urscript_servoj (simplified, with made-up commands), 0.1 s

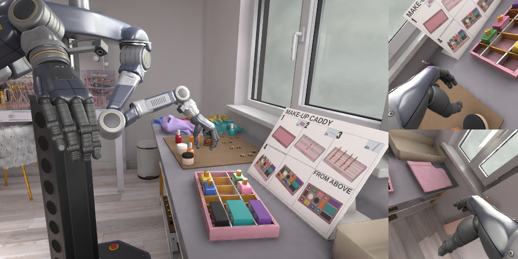R joints 81 69 -66 127 54 -99 49, 401 -332 1013, 0 0 -100, 94 -34 0, 96, tips 15 -12 123, 21 106 124, 4 106 125, -13 107 122, -28 104 102. L joints -74 37 119 128 -9 -76 -42, 360 299 830, 0 1 -100, -95 -31 0, 40, tips 15 -19 124, 24 -74 125, 6 -75 125, -10 -40 66, -22 -39 60. Torso joints 558. Base. Camera 762 -610 1143, -43 87 -24, 89 45 2
right: servoj([1.4097, 1.1991, -1.1458, 2.2138, 0.9429, -1.7356, 0.8490])
right: rq_move(0)
right: set_thumb([0.015, -0.012, 0.123])
right: set_index([0.021, 0.106, 0.124])
right: set_middle([0.004, 0.106, 0.125])
right: set_ring([-0.013, 0.107, 0.122])
right: set_little([-0.028, 0.104, 0.102])
left: servoj([-1.2853, 0.6538, 2.0831, 2.2267, -0.1509, -1.3345, -0.7414])
left: rq_move(149)
left: set_thumb([0.015, -0.019, 0.124])
left: set_index([0.024, -0.074, 0.125])
left: set_middle([0.006, -0.075, 0.125])
left: set_ring([-0.010, -0.040, 0.066])
left: set_little([-0.022, -0.039, 0.060])
set_torso([0.558])
set_base([0.000, 0.000, 0.0000])

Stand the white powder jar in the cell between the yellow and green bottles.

right: servoj([1.4105, 1.1988, -1.1459, 2.2146, 0.9427, -1.7357, 0.8489])
left: servoj([-1.0704, 0.4098, 2.0843, 2.1972, 0.1327, -1.5496, -0.8667])
left: set_thumb([0.015, -0.020, 0.124])
left: set_ring([-0.010, -0.041, 0.066])
left: set_little([-0.021, -0.039, 0.059])
